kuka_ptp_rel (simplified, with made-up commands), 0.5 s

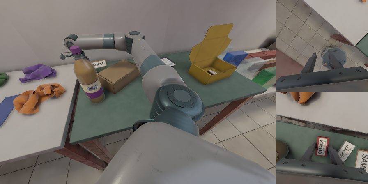R joints 94 53 -94 84 92 -90 -14, 664 -414 13, 0 0 -100, 72 -70 0, 55. L joints 111 46 -88 125 112 -96 81, 458 199 158, 0 1 -100, 0 -100 -1, 49. Torso joints 586. Base. Head -63 46. Camera 92 -73 468, 31 -62 -72, -89 -45 0

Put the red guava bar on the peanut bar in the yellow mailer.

R: PTP_REL {A1 -0.10, A2 0.12, A3 0.13, A4 -0.15, A5 0.17, A6 0.06, A7 -0.22}
R: GRIP(47.8)
